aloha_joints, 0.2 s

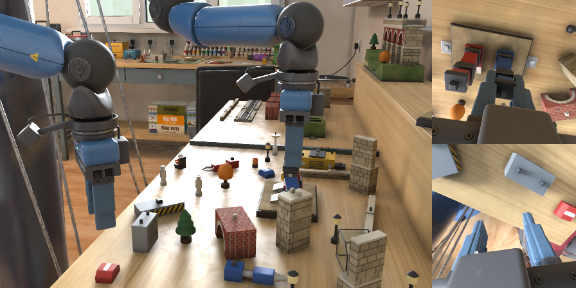R joints -9 -40 114 0 -74 -28, 167 -201 850, 0 -1 -100, 61 -79 1, 50. L joints -33 15 76 0 -91 32, 452 -26 902, 0 0 -100, -1 -100 0, 23. Torso joints 833. Base. Camera 461 -747 1138, -19 94 -29, 98 20 0
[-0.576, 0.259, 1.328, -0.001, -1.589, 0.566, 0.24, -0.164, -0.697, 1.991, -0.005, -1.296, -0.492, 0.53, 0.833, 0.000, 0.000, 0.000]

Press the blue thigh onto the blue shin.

[-0.573, 0.267, 1.268, 0.000, -1.541, 0.563, 0.00, -0.149, -0.688, 1.991, -0.004, -1.309, -0.509, 0.53, 0.832, 0.000, 0.000, -0.001]
